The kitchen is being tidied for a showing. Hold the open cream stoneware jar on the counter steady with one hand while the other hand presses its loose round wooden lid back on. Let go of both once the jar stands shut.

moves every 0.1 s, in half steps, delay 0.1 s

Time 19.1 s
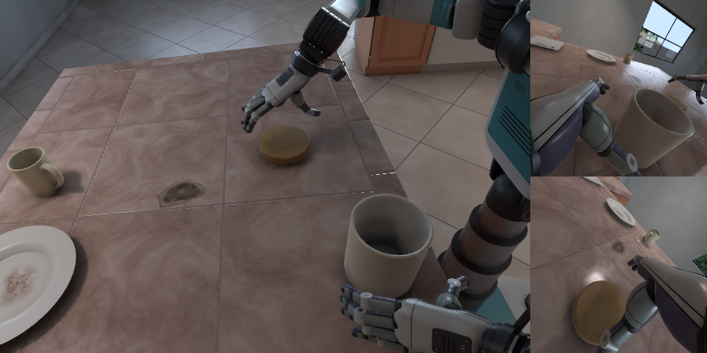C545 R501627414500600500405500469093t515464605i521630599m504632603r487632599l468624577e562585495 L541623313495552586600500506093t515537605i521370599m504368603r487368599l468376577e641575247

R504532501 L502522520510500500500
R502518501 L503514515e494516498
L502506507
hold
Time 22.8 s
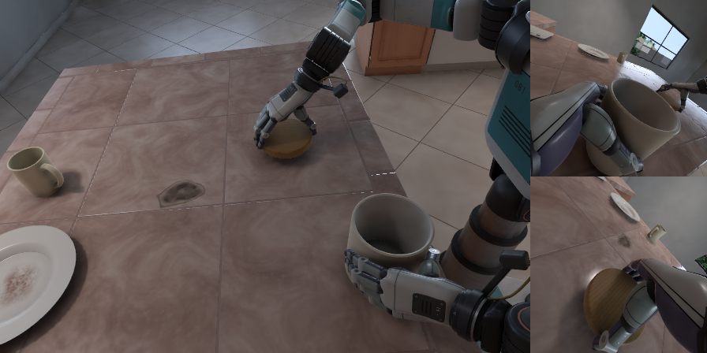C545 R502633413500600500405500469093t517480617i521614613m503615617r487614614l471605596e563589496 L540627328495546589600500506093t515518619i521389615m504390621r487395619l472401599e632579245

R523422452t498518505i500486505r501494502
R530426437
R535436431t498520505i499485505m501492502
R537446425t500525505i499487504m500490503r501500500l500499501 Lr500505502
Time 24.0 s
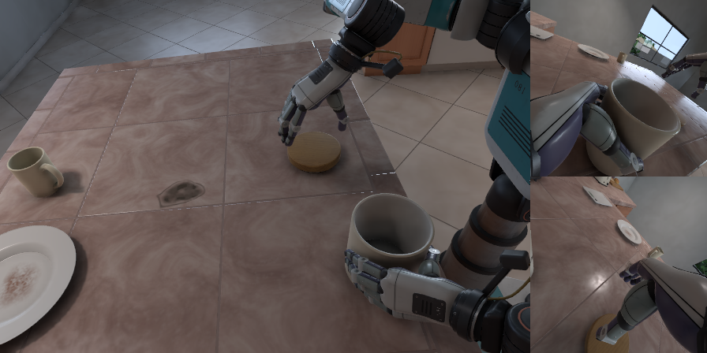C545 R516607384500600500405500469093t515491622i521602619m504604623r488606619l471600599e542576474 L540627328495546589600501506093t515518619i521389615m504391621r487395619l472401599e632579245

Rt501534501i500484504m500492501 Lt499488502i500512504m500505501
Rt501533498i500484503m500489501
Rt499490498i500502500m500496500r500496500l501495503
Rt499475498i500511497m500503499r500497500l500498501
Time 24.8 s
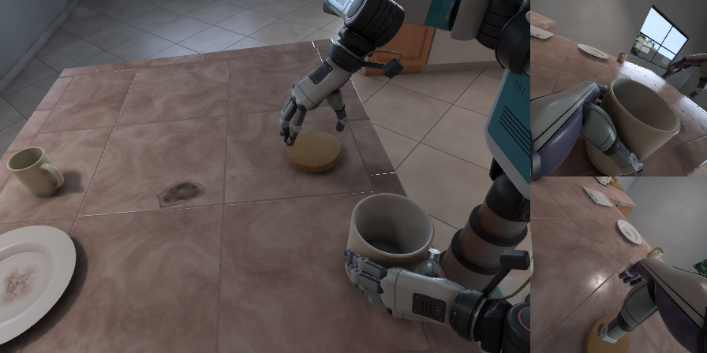C545 R516607384500600500405500469092t515494622i521601620m504601623r488603619l471600599e542576474 L541627328495546589600500505093t515517619i521389615m504390621r487395619l472401599e632579245

R503504512t500497500i500502499m500503500r500501501l500502499
R504510527t500494498i500506497m500506498r500506498l500504497
R507520546t500490496i500509495m500509496r500510496l500507495 Lt498488502m501505501r501505502
R508530557t499489495i500511494m500511494r500511494l500510493
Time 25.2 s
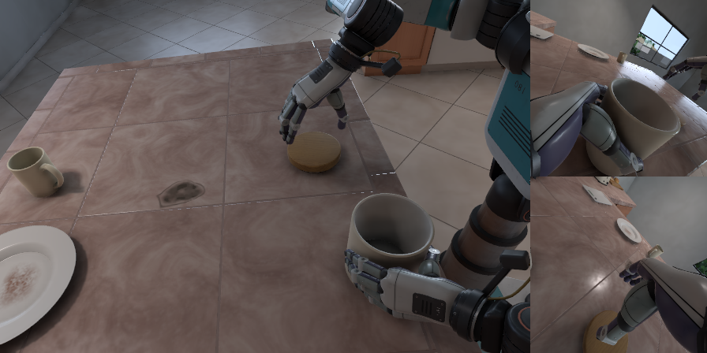C545 R516609388500600500405500469093t515489621i521605618m504606622r488607619l472603598e544576477 L541627328495546589600500505093t515517619i521389615m504390621r487395619l472401599e632579245

R508538560t503488495i500511493m500511493r500511492
R508544557t500489495i500511492m500512492r500511491l499509492
R506552551t500489492i500511491m500511491r500511491l498509491
R506560541t499489492i500511491m500511491r500510491l497511488
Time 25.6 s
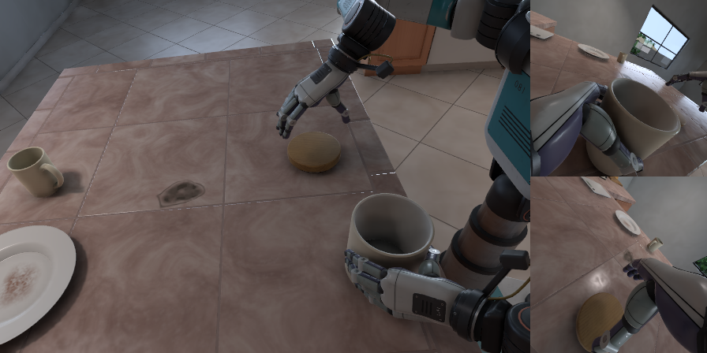C545 R518618401500600500405500469093t516476616i521618610m504620613r488620610l471613590e554581489 L541627328495546589600500506093t515517619i521389615m504390621r487394619l472401599e632579245

R505558529t500488491i500511491m500510491r500507493l498507492
R504550518m500507494r500507493l499504494
R501538508t502496495l499503495
R500530503
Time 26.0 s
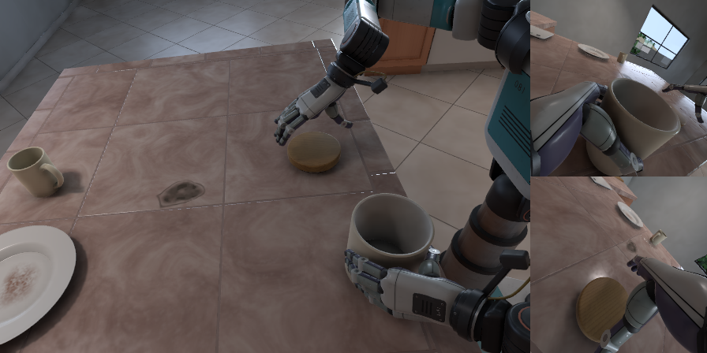C545 R519630406500600500405500469093t515464607i522630600m504631604r488630601l469622580e561587495 L541627328495546589600500506093t515517619i521389615m504390621r487394619l472401599e632579245

R500516500l500501499
hold
hold
Rl500501499
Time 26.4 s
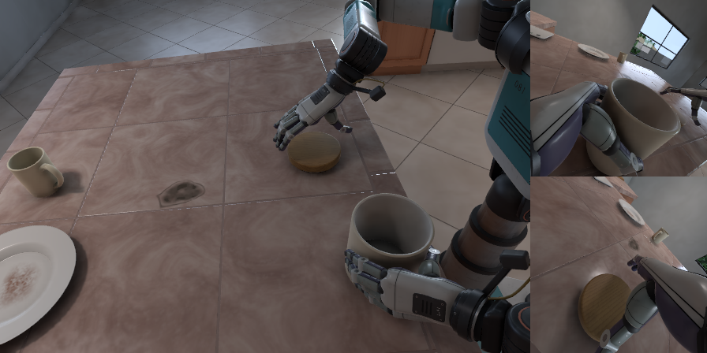C545 R519633406500600500405500469093t515464605i522630599m504632603r488632599l468623577e562589495 L541627328495546589600500506093t515517619i521389615m504390621r487394619l472401599e632579245

hold
hold
R502498501
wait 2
R502518501
R502536501
R500536500
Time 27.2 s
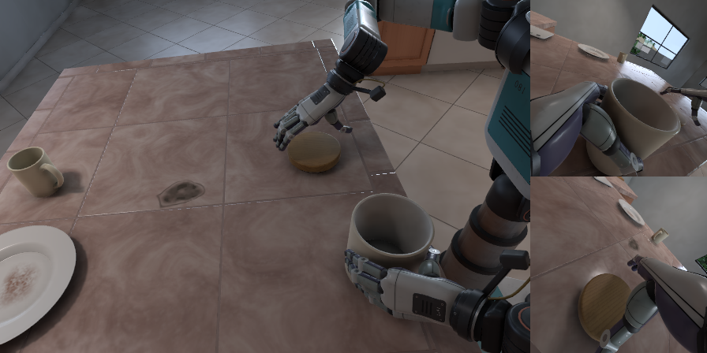C545 R519634406500600500405500469093t515464605i522630599m504632603r488632599l468624576e562590495 L541627328495546589600500506093t515517619i521389615m504390621r487394619l472401599e632579245

R500526500
hold
R502504501
hold
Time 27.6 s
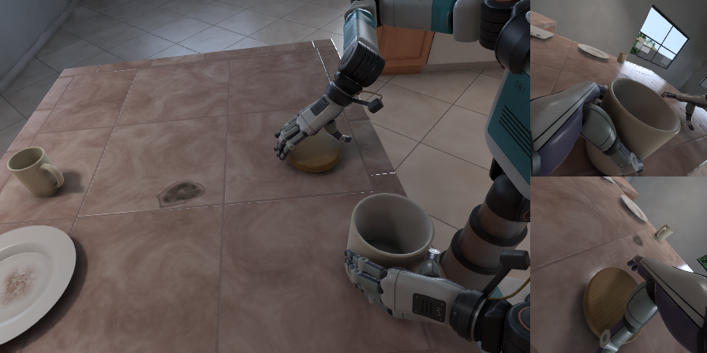C545 R519640407500600500405500469093t515464605i522630599m504632603r488632599l468624576e563592495 L541627328495546589600500506093t515517619i521389615m504390621r487394619l472401599e632579245

Rt500503502i500495504m500497503r500497503l501497504
Rt500507505i500492507m500493507r500493506l502495507
Rt500509508i500489509m500490509r500490509l503492510
Rt500512509i500489509m500489509r500489509l502492509
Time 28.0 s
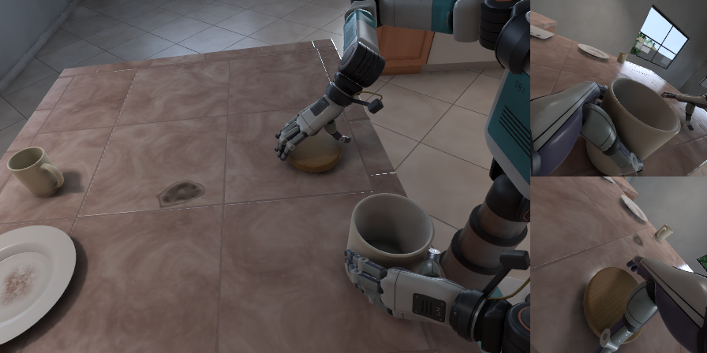C545 R519640407500600500405500469093t515466607i521627603m504629606r488629602l469622580e563593495 L541627328495546589600500506093t515517619i521389615m504390621r487394619l472401599e632579245

Ri500489508m500489508r500490508l502491509
Rt500500502i500489508m500489508r500490508l501491508
R500500500t500501500i500499500m500500499r500495504l501495504
Rt500506503i499499500m500500498
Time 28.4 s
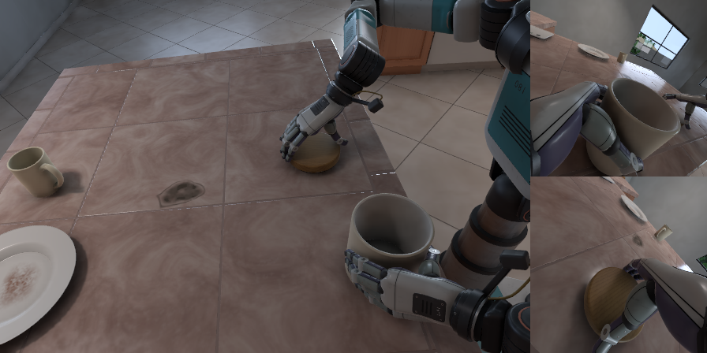C545 R519640407500600500405500469093t515472613i522617612m504618616r488617612l471611591e563592495 L541627328495546589600500506093t515517619i521389615m504390621r487394619l472401599e632579245

Rt500509503
Rt500508505i499498501m500498501r500498501l500499501
Rt498504502i500497502r500496502
Rt498505503i500494503m500496503r500495502l500498502
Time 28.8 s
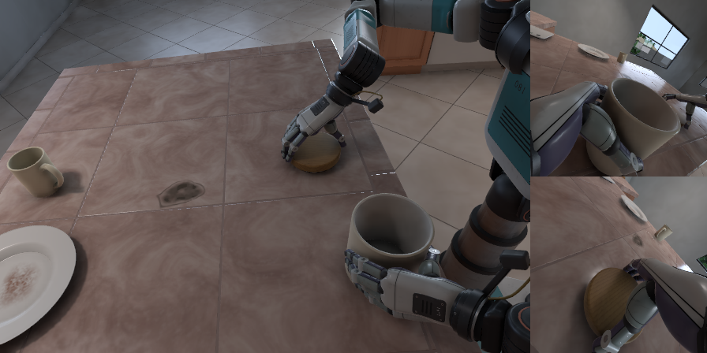C545 R519640406500600500405500469093t516477616i521616611m504618614r488615614l472609593e563593495 L541627328495546589600500506093t515517619i521389615m504390621r487394619l472401599e632579245

Rt499507503r500495502
R502492501t499509503i500494503m500496502l500498502
R503480500t500510503
R501460496t500512504i500493503m500495502l500498501 Li500513505m500504501r501506502
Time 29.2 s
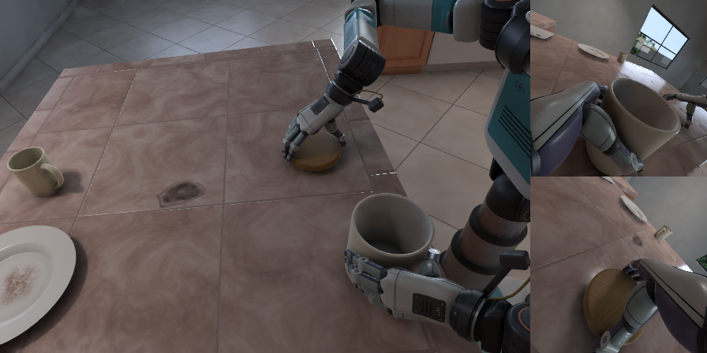C545 R519639407500600500405500469093t515477616i521614613m504616616r487613615l472607595e563592495 L541627328495546589600500506093t515517619i521389615m504390621r487394619l472401599e632579245

R503442490t499512504
R506428479t498512504i500492503m500494502r501495502e474466482
R510418465t498513504i500491503e459458468
R516416451t498514504i500491504m500493502r501494502
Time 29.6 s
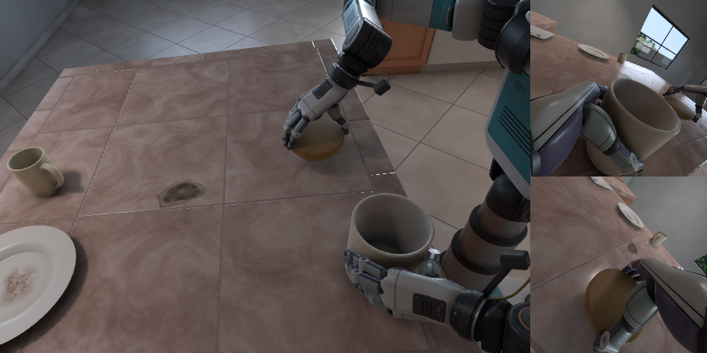C545 R520626403500600500405500469093t515479617i522614613m504616616r487613615l472605596e559587493 L541627328495546589600500506093t515517619i521389615m504390621r488395620l472401599e632579245

R520422439t499515504i499490504
R523432429t498516505r501493503
R524440422
R526448416t498517505i500488504m501492502
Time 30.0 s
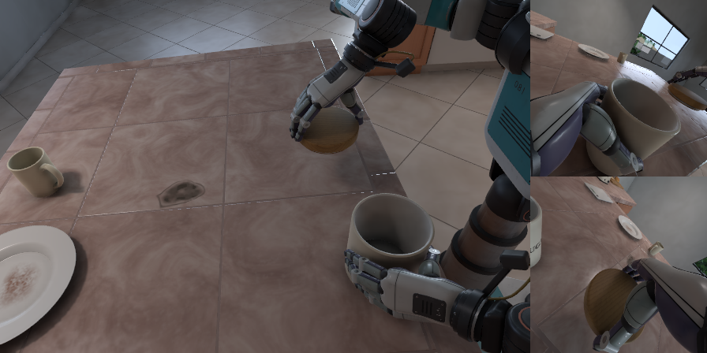C545 R524610389500600500405500469093t515480617i521614613m504616616r487613614l472605596e547579481 L541627328495546589600500506093t515517619i521389615m504390621r488395620l472401599e632579245

R527456411t498519505m501491502r501492503
R528464410t499520505r501491504
R529472408t498521506i499487505m500491503r501490504e468446398
R531478407e480438400
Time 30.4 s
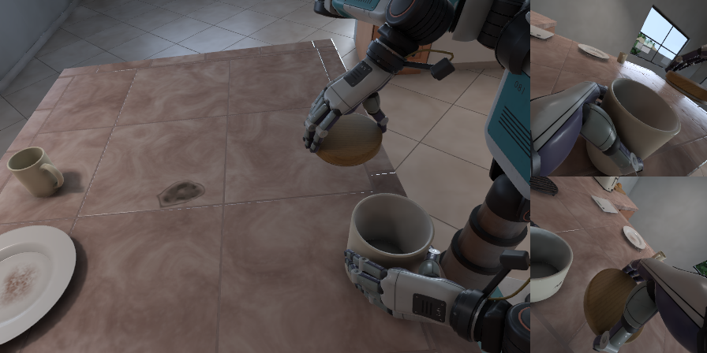C545 R530601369500600500405500469093t516480617i522614613m504616616r488613615l472605596e535570459 L541627328495546589600500506093t515517619i521389615m504390621r488395620l472401599e632579245

R532482405t497523506i499486505m500490503r501488504e485452396
R530490404t498524506e495454394
R530496404t498526506i499486505e503452400
R528502413
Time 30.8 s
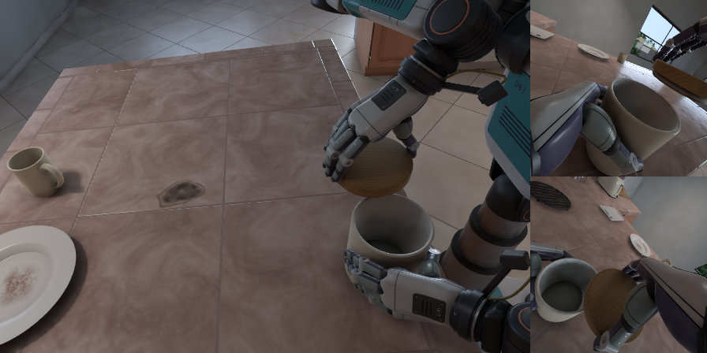C545 R536599348500600501405500469093t515480617i522613613m504615617r487613615l472605596e532559437 L541627328495546589600500506093t515517619i521389615m504390621r488395620l472401599e632579245

R523506426
R518508442 L500500503
R514508460
R509506476
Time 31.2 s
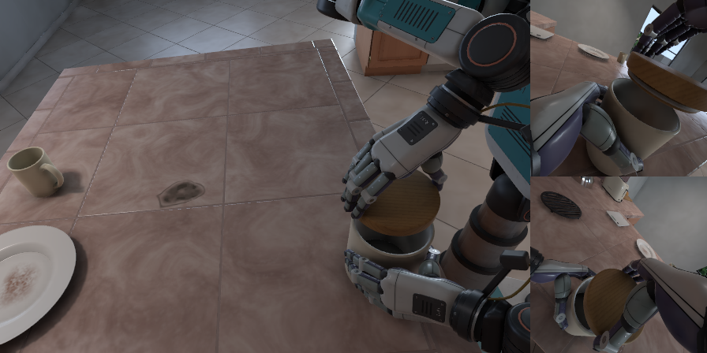C545 R541600333500600500405500469093t515480617i521614613m504616617r487613615l472605596e533555419 L541627328495546589600500506093t515517619i522389615m504390621r488395620l472401599e632579245

R503502490
Rt497526506i499485505m501490503r501487504
hold
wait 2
R502512501505500504500
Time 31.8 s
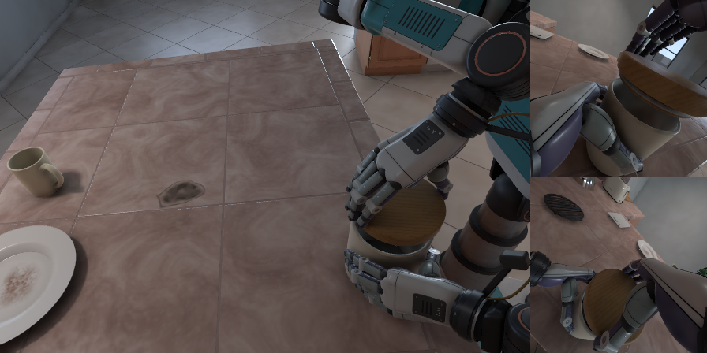C545 R541601331500600500405500469093t515480617i521613613m504616617r487612615l472605596e534555415 L541627328495546589600500506093t515518619i522389615m504390621r488395620l472401599e632579245

R502524501509500507500t496525506i499486505m501490502e508484483
R503522500511500509500e512472482
R503514500509500505500e512476482 Li500512504
R502508497e507488488
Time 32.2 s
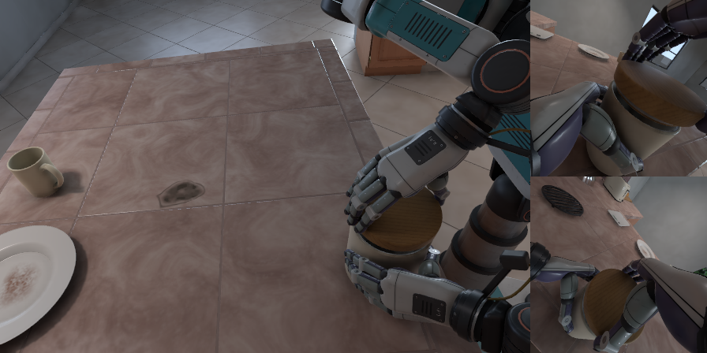C545 R541605331496600506405497469093t515480617i521613613m504616617r487612615l472605596e535552412 L540627328495546589600500506093t515518619i522389615m504390621r488395620l472401599e632579245

R502504494502500501500r502486505
R502504494
R501508496497500500500
R498510499496500499500t499524506r502483505
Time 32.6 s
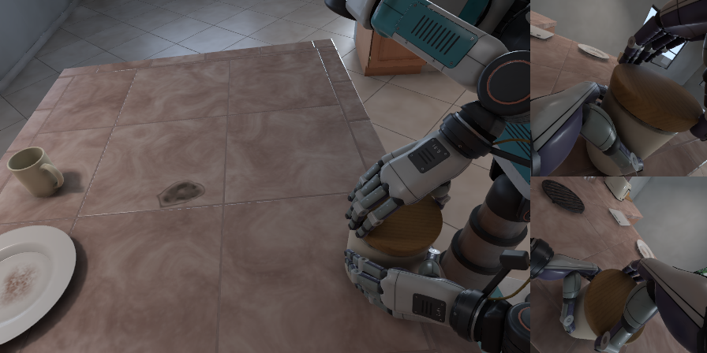C545 R542606330495600508405497469093t513480617i521613613m504616617r487613615l472605596e536551410 L541627328495546589600500506093t515517619i522389615m504390621r488395620l472401599e632579245

R499506502496500499500
R500504500494500498500
R500506500492500497500
R500510503490500497500t499523506r502485505
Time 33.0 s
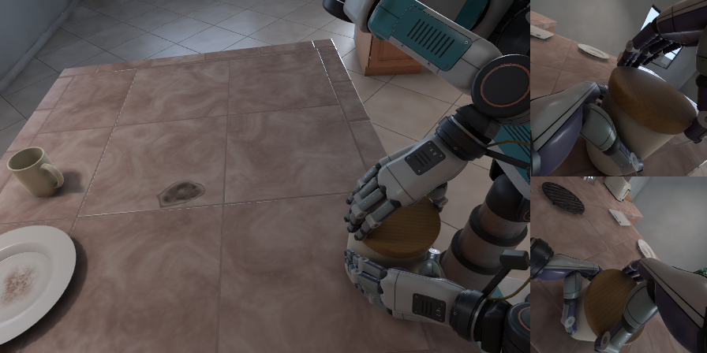C545 R541608330496600505405497469093t513480617i521613613m504615617r487612615l472605596e535552412 L541627328495546589600500506093t515517619i522389615m504390621r488395620l472401599e632579245

R502512504490500497500
R502516504
R502522504498500499500
R502522504
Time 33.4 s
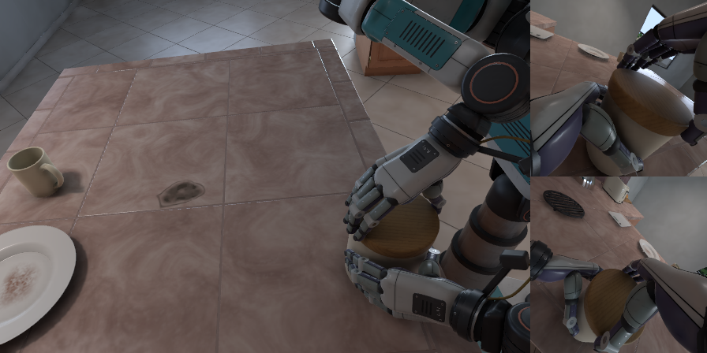C545 R541609330497600498405497469093t514480617i521613613m504615617r487613615l472605596e534554415 L541627328495546589600500506093t515517619i522389615m504390621r488395620l472401599e632579245

Rt502533507i499483506m500489503r500496502
R500512503
R500504503
R499504502
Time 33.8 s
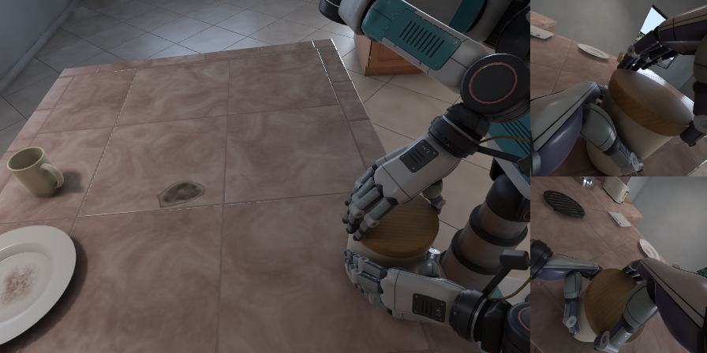C545 R541609331497600498405497469093t515480617i521614613m503616617r487614615l472605596e534555415 L541627328495546589600500505093t515517619i522389615m504390621r488395620l472401599e632579245

Lt499487502i499513504r500506502
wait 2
R499504502t500516505i500491503m500494502r500497501 L500498500t499493502i500506503m500502501r500503501
R499502502t501500500i501500500m501500500r501500500 Lt500501500i501500500m500501500r501500500
Rt500499500i500501500m500501500r500501500l500501500 Li500499500m500500499r500499500l500499500
R499500502i500501499m500501499r500501499l500501499 L501498498t500501499i500500499m500499499l500499499
Rt498499499r500501499l500502499 L500496497i500499499r500498499l500498499
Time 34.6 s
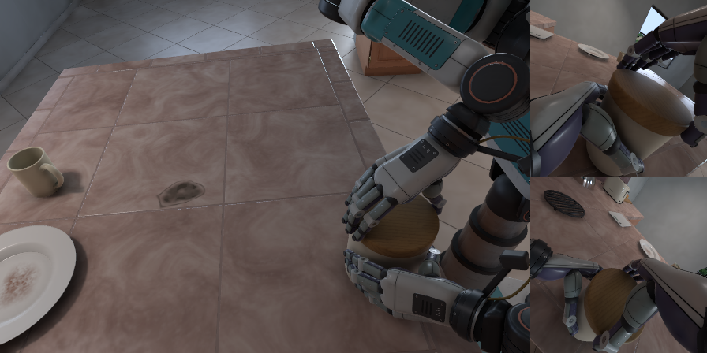C545 R541609331498600498405497469093t516479617i522616612m504618616r487616614l472606596e534554415 L541627328495546589600500505093t515519619i522387615m504389620r488393619l472400599e632579245

R499498502t496499499i500500499m500501499r500501499l500502498 L501496496t499501499m500498499r500500499
R499490502t498494497i499504496m500504496r500505497l500505495 L500494490t500505497i500496497m500495497r500495497l500494496
R500480500t498492493i499508493m500508493r500506495l499510491 L501492483t502508495i500494495m500492494r500489492l500491494
R500464500t500491491i499510492m500510491r500509492l498513487 L502484471t499508495i500492493m500490492r500486491l499488490
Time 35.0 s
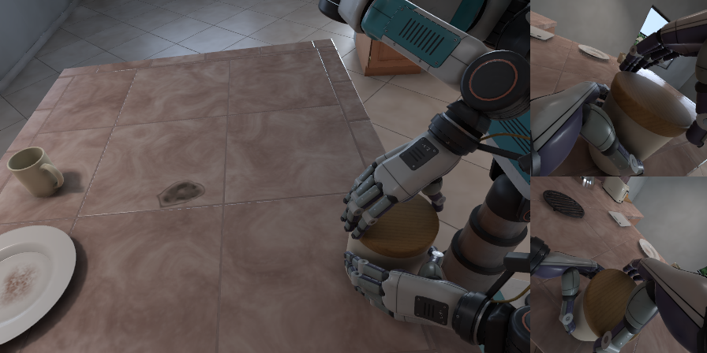C545 R541608331498600498405497470093t514476615i521618610m503620613r487619612l472609592e534554416 L541626326495546589600500505093t515522617i522385613m504386618r487390617l472396597e633579245

R500450500t501491492i500509492m500509492r500510491l498510490 L502478458t500509492i500491492m500490491r500486490l498487489
R502436501t503493493l498506493 L503474451t500510491i500490491m500489491r500489491l498489488
R503432500t503495496m501502498r500505495l499503496 L504474450m500492493
R501436498 L504474453r500494494l499495494
